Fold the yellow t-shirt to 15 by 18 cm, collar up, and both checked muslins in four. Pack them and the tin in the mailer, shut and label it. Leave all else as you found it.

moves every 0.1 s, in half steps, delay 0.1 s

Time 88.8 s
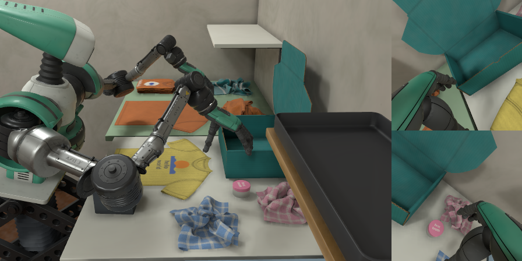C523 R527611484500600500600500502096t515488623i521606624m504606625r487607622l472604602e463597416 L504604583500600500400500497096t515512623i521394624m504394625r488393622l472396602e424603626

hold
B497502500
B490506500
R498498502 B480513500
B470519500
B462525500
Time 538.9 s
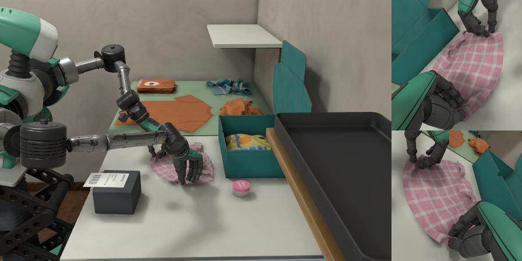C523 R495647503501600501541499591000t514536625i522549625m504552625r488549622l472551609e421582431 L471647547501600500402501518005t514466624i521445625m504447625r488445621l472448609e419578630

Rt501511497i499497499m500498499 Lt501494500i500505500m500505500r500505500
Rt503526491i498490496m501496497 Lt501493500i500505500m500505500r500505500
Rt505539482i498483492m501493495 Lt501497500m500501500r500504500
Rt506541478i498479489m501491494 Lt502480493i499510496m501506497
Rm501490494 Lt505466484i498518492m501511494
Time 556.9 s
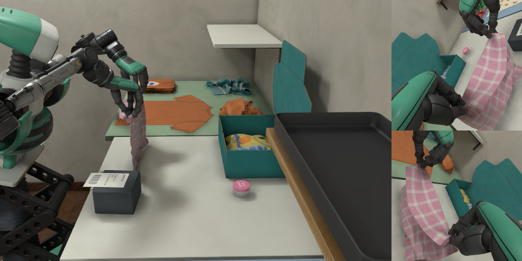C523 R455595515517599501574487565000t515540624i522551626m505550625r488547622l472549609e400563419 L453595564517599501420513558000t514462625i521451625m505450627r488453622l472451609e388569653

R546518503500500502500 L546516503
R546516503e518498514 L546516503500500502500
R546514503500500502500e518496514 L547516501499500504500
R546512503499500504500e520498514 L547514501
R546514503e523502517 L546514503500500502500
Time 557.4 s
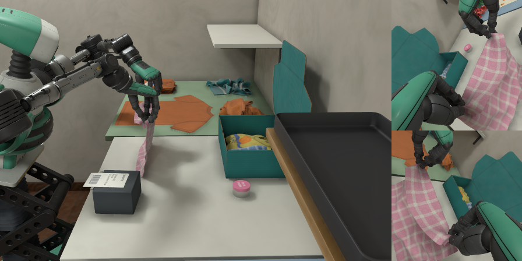C523 R468600516514599500575489565000t515540624i522551626m505550625r488547622l472549609e405563422 L465600565514599501419511558000t514462625i521451625m505450627r488453622l472451609e394570650

R546516503502500502500e521502516 L546516503500500502500
R544518502502500502500 L544518502499500504500
R542520502 L544518502
R542522502500500502500 L542522502500500502500
R542522502499500504500 L543524500500500502500e523502484
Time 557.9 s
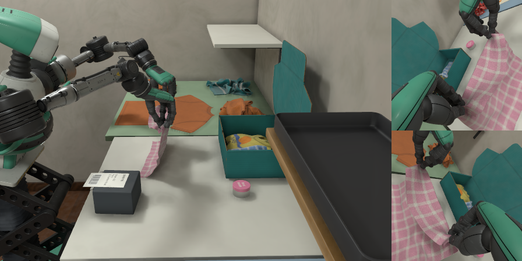C523 R479605516511599500575491565000t515540624i522551626m505550625r488547622l472549609e411563427 L477605566511599500419508558000t514462625i521451625m505450627r488453621l472451609e401571647

R542524502 L542524502e521500484
R542524502502500502500 L540524502500500502500
R540528502 L540526502499500504500
R540526502499500504500e521506520 L540528502
R538528501499502504500e522502525 L540530502499498504500
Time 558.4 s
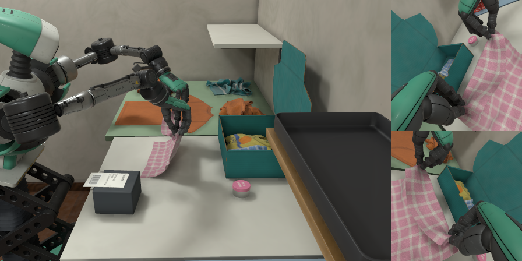C523 R490612517508600501575494566000t515540624i522551626m505550625r488547622l472549609e417566431 L488612566507600500419506558000t514462625i521451625m505450627r488453621l472451609e407572642

R538528503499502504500 L538528501499498504500
R536532503501500504500 L536532501499500504500
R538532501501500504500 L536532501499500504500
R536532501 L536532503499500504500
R534532502500500502500 L534532502
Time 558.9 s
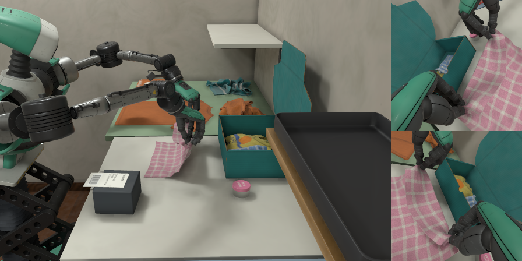C523 R500620517503600500576497565000t515540624i522551626m505550625r488547622l472549609e423569438 L498620566503600500418503558000t514462625i521451625m505450627r488453621l472451609e413575637

R530532502499500504500 L530532502502500502500
R526528503499500504500 L526530501501500504500
R520522500 L520522500
R514516501 L514516501
R506508499500500500500
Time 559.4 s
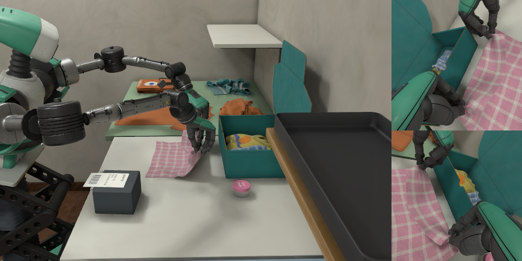C523 R507628517500600500576500565000t515540624i522551626m505550625r488547622l472549609e428573443 L505628567500600500418500558000t514462625i521451625m505450627r488453622l472451609e418579632

R500502500 L500502500
hold
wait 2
R492496500 L492496500500500502500
R482494501502502502500e493486493 L484492501
R471492503501502504500e490486488 L473490503499502504500
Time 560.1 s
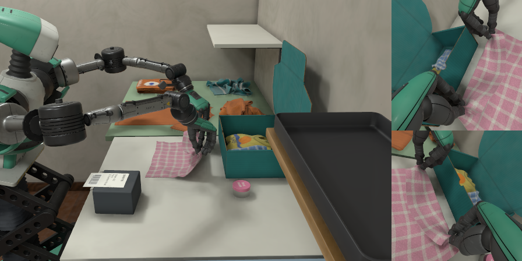C523 R507628517500600500576500565000t515540624i522551626m505550625r488547622l472549609e428574443 L505628567500600500418500558000t514462625i521451625m505450627r488453621l472451609e418579632

R463490503499502506500e489488486 L465492503499502506500e484490517
R459494502499502506500e487490483 L463494503501502506500i497522489
R459494502499502506500 L463494503501502504500
R459502502499502506500 L462500505501502506500
R460502505499502506500 L462502505499502506500t506458477
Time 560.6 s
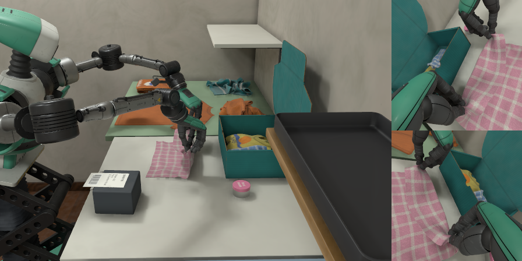C523 R499627518497600500577503564000t515540624i522551626m505550625r488547622l472549609e425571440 L497627567496600500419497559000t514462625i521451625m505450627r488453621l472451609e414577636

R462508505501502506500 L464508505499502506500
R462514505501500506500 L466512506499502506500
R462518505501500506500 L467516504501502506500
R465518503499502506500 L469518504501502506500
R467520502499502506500 L469522502501502506500
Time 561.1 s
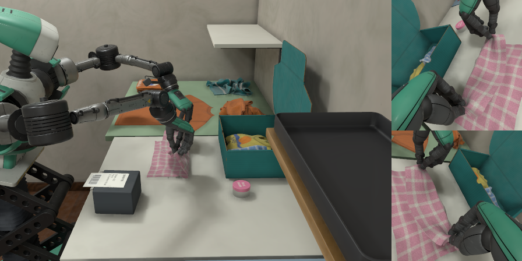C523 R488629519491600500577507563000t515540624i522551626m505550625r488547622l472549609e423571436 L487629569491600500421493560000t514462625i522451625m505450627r488453621l472451609e410579641

R469524502499502504500e493496493 L471524505499502506500
R471526503499502504500 L475524503499502504500
R475520503499502504500 L479522502499502504500
R482520501 L484520501
R490514500502502502500 L490514500
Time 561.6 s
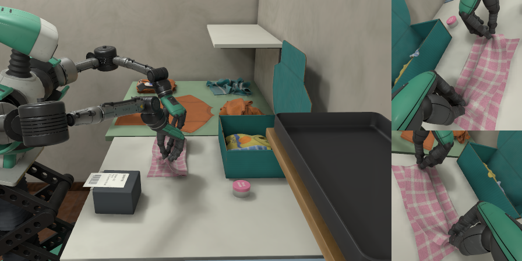C523 R480635520487599499578510562000t515540624i522551626m505550625r488547622l472549609e422571435 L480635570487599500422490562000t514462625i522451625m505450627r488453621l472451609e407581644

R494506501 L494506501
hold
hold
hold
hold
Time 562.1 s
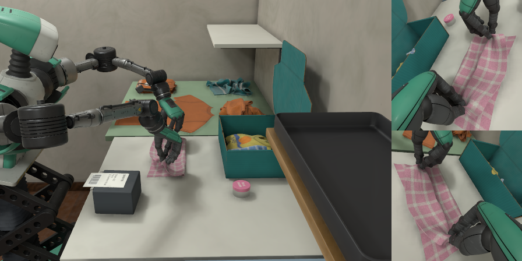C523 R478637520486599500578511561000t515540624i522551626m505550625r488547622l472549609e421572434 L478637570486599500422489562000t514462625i522451625m505450627r488453621l472451609e406581644

R496500499498500502500 L496500499502500500500
R492500500496500501500 L492500500504500501500
R487500502493498503500 L485500501507500503500
R484500501491498502500 L484500501509500504500
R484502501489498504500 L482502501511500504500
R484504501487498504500 L482504501511500504500
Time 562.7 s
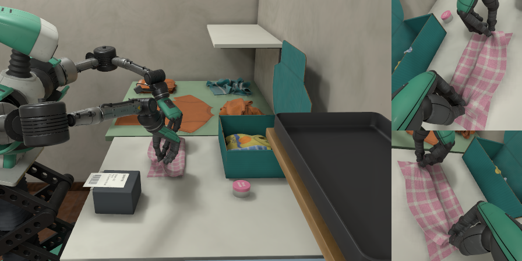C523 R476637520484599496578515561000t515540624i522551626m505550625r488547622l472549609e422571435 L476637570484599504422485561000t515462625i522451625m505450627r488453621l472451609e407580644

R485506503487498506500 L484504499513500507500e510486490
R487506504487500506500 L488508498513502507500e512488488
R493510503492500500500 L494510499508500502500e505494495
R500512502499500496500 L498512500501500494500
R500516502505498493500 L500514500496500491500
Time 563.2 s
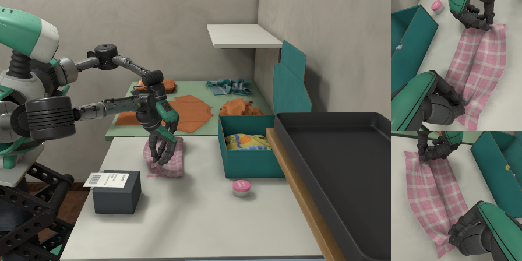C523 R473639521481597486577524560000t515541624i522551626m505551625r488547622l472549609e424569439 L472639570481597514423476560000t515462625i522451625m505450627r488453621l472451609e409578642

R500518500508500491500 L500518498494500491500
R502516500508500489500 L502516498492500490500
R502514500511500488500 L502514498490500488500
R500514502511500486500 L500514500489500486500
R500512500511500486500e489504484 L498510500489500486500
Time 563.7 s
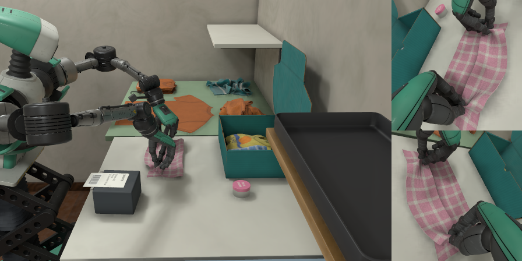C523 R473643521490599492578513562000t515540624i522551626m505550625r488547622l472549609e423572436 L473643570489599508422487561000t515462625i522451625m505450627r488453622l472451609e406581645

R500508500511500488500 L498508500490500488500
R500506500508500489500 L500508500492500490500
R500506500506500491500 L500504500493500493500
R500504500505500495500 L500502500495500493500
hold
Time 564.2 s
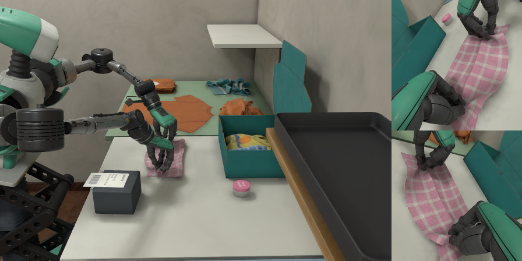C523 R474646522500600499578501562000t515540624i522551626m505550625r488547622l472549609e420573432 L474646570499600501421499561000t515462625i522451625m505450627r488453621l472451609e401584649

hold
hold
hold
hold
R500502500
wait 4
R498502498t505535482i497480491m500491495r500502500l500501500 L498502502t505463481i497519491m500512493r500498500l500498500
R497504495t502516492i498495496m499502498r499508500l499507501 L495504503t503482492i499503498m499499497r499492501l498492501
R495504495t501492499i499512500m499515500r499518500l499517501 L495504503t501506498i499486500m499487498r499481501l499483501
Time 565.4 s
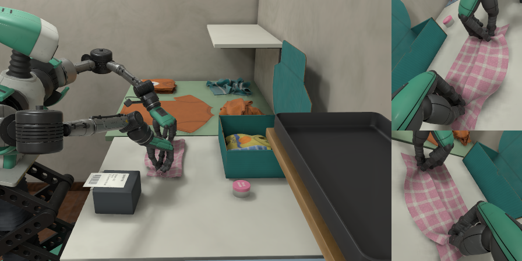C523 R474646522501600501578499562000t515540624i522551626m505550625r488548622l472549609e420574431 L473646570502600499421502561000t515462625i522451625m505450627r488453621l472451609e400584649

R495502495t501483500i500517500m500514500r499523502l500519500 L495502503t500514500i500479501m498482499r500484500l500481500
R497500495t501479501i500519499m501516500r501515500l501512499 L495500503t501517500i499480499m499482499l501488500
R496500497t500486501i500512499l501507499 L495500505t500513501i499482498m500491500r501492499l501492499
R494500497t500493500m500506500l501504500 L495500505t500507500l501496500
R494500497i500499501m500501501 L495500503i500499500r500496500
